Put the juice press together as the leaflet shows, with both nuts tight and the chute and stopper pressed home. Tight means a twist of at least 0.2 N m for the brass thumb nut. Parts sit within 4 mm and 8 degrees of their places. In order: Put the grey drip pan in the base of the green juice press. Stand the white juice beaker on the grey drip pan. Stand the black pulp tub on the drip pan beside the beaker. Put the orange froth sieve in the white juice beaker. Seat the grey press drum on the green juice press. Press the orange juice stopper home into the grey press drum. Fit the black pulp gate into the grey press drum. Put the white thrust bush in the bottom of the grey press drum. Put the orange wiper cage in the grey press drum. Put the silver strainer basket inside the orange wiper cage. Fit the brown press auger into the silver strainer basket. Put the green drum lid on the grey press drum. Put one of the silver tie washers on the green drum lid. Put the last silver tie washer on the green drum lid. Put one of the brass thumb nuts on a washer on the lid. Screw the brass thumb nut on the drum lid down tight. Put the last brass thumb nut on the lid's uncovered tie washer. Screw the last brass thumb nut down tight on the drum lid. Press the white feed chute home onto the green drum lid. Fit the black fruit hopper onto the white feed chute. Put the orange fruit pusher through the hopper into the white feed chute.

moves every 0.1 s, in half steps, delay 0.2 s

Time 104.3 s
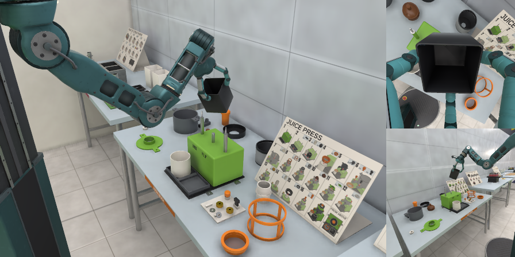C528 R508610534529592528551510415089t500441653i548528652m462522652e461601471

R457552482482540530500t501526497i473472492m500482499
R467578484486532523500t501526497i473472492m500482499
R474600489488524516500t501526497i473472492m500482499
R479614489490518512500t501526497i473472492m500482499
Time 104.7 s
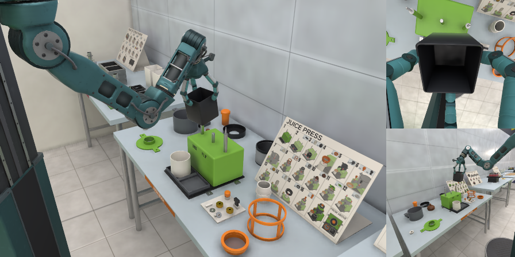C528 R498619530509599509518508402089t500441653i548528652m462522652e456604471

R483612491491516508500t501526497i473472492m500482499
R486604494494512505500t501526497i473472492m500482498
R492592497497506503500t501526497i473472492m500482498
R496584498499502501500t501526497i473472492m500482498
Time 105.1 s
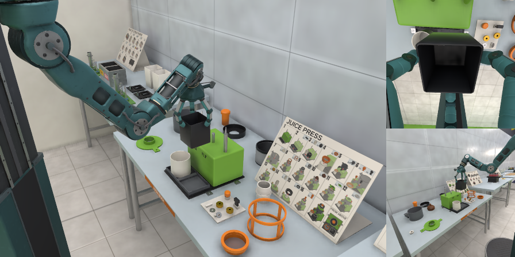C528 R493643527501600501504501400089t500441653i548528652m462522652e448611466

R499578499t501526497i473472492m500482499
R500576500t501526497i473472492m500482499
R501576499t502524497i473472492m498483499
R500574500t502523498i474473493m495485500
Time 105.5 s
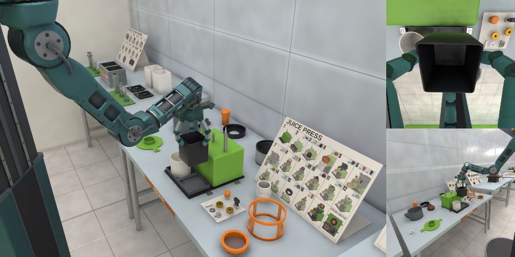C528 R492662527500600499502499400088t500441653i548528652m464521651e446613464

R500570500t502522498i475473493m494486500
R500558500t502521498i476474494m494487500
R500540500t502521498i477474494m494487499
R501524499t502521498i477475494m494487499
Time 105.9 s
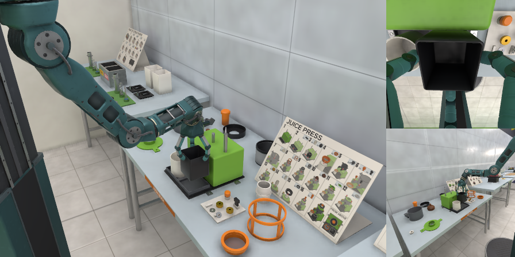C528 R492678527500600499502499400087t500441653i548528652m464521652e446613464

Rt502522498i477475494m494487499
Rt501523498i477474494m495487500
Rt501524498i476474494m495486500
R497500500500502500500t501524498i476474494m495486500
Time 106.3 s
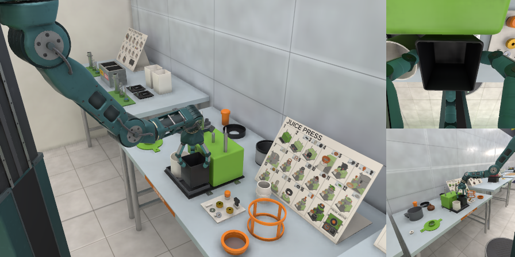C528 R493683527500600500502500400088t500441652i548528652m464521651e446613464

Rt502523498i476474494m495486500
Rt502522498i476474494m495486500
Rt502522498i476474494m495487500
R500498497501498501500t502522498i477474494m495487500
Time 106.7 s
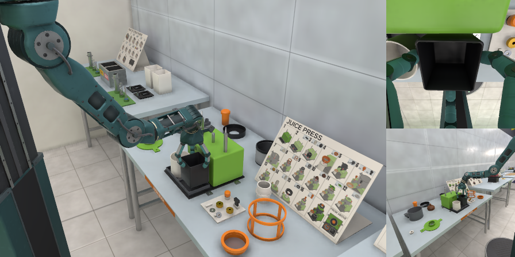C528 R492683527500600500501500400088t500441652i548528652m464521652e446613464

R496498496t502521498i477475494m495487499
R493498493504498502500t502521498i477475494m495487499
R493498493504496502500t502522498i477475494m494487499
R495500494t502523498i477475494m494487500
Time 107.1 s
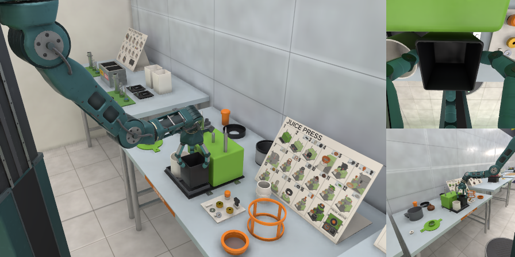C528 R491683526499600501503501400088t500441652i548528652m464521651e445614463

R496500496t501523498i477474494m495487500
R499500499501500501500t501524498i476474494m495486500
R500498500t502523498i476474494m495486500
Rt502522498i476474494m495486500
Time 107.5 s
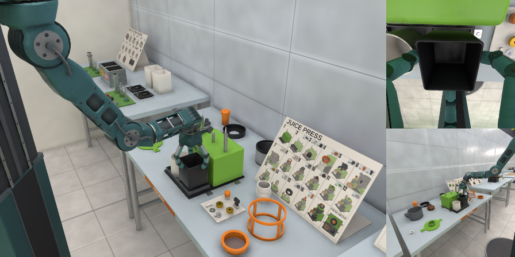C528 R491683525498600503504503400088t500441653i548528652m464521651e445615462

Rt502522498i476474494m495487500
Rt502522498i477474494m495487500
R499502499499500499500t502521498i477475494m495487499
R499504499t502521498i477475494m495487499
R499504499499500499500t502521498i477475494m494487499
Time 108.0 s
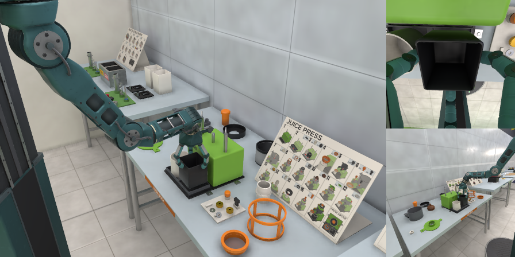C528 R491683525498600502504502400088t500441652i548528652m464521652e444615462

R500506500t502522498i477475494m494487500
R500510500t501523498i477475494m495487500
R500514500t501524498i476474494m495486500
R500518500t502523498i476474494m495486500
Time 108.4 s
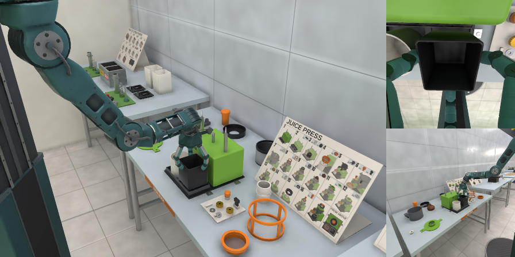C528 R491684525499600502504502400088t500441652i548528652m464521651e444615462

R500518500t502522498i476474494m495487500
R500514500t502521498i476474494m495487500
R500508500t502521498i477475494m495487499
R500506500t502522498i477475494m495487499
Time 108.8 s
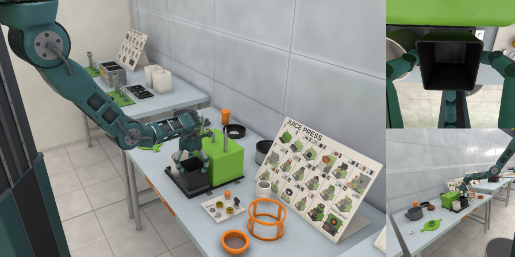C528 R490688525499600502504502400088t500441652i548528652m464521652e445614463

Rt502522498i477475494m494487499
Rt502522498i477475494m494487500
Rt502523498i477474494m495487500
Rt501524498i476474494m495486500
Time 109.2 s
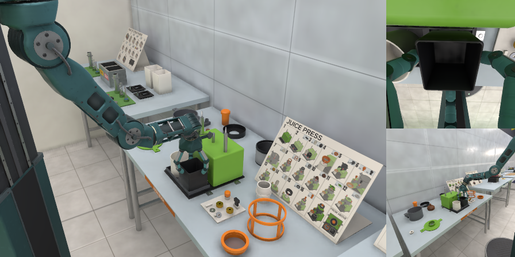C528 R491689525499600502504502400088t500441653i548528652m464521651e445614463

Rt502523498i476474494m495486500
R500502500t501513499i485488498m498494500
Rt500501500i499499500m500499500
Rt500499500i501500500m499501500
Rt500499500i501501500m498501500
Rt500498500i501501500m497502500
Rt500498500i502501500m497502500
Rt500493500i506504500m489506500
Rt500490500i509505501m482510501
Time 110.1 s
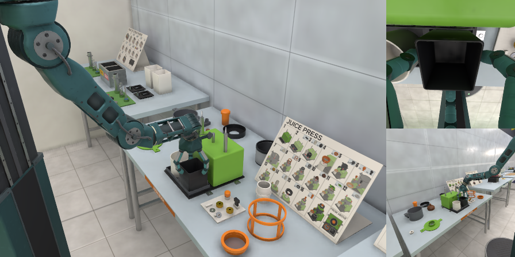C528 R490689525499600502504502400093t500437652i550529652m462522651e445614463

Rt500494500i506503501m483510501
Rt500499500
Rt500503500
Rt500504500
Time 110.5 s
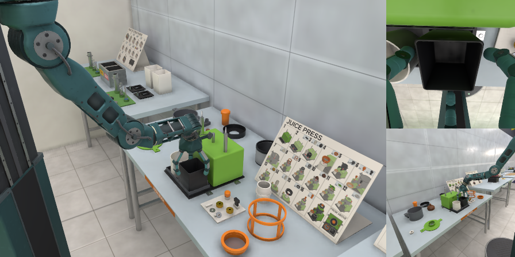C528 R491689525499600502504502400117t500429652i558533653m445531653e445614463

hold
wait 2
R500488500
R500476500
R499472499
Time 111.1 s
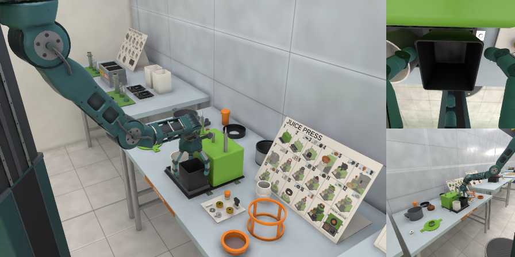C528 R491688525499600502504502400116t500433652i558533653m443533653e445614463

R499474499
R500482500
hold
hold
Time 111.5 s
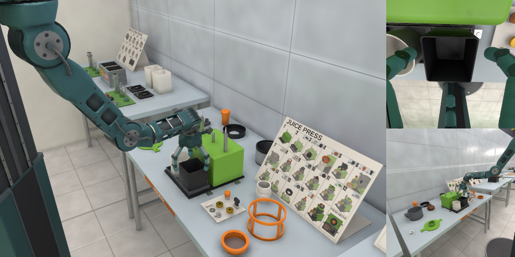C528 R490683525499600502504502400116t500433652i558533653m443533653e444615462

hold
R505492490t500502500i498499500m502499500
R512484478t500503500i497498500m504498500
R523478454500502500500t500511501i487492501m514492501
R536478432500504500500t500501500i499500500m501500500
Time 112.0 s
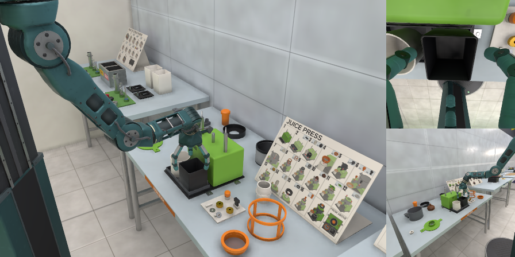C528 R491682524499600502504502400115t500434652i557533653m444533653e444616460

R542486413499506501500t500508500i490494500m510494500
R547496403499508501500t500496499i505503499m494504499
R546506399497508500500t500497500
R544512400499506499500
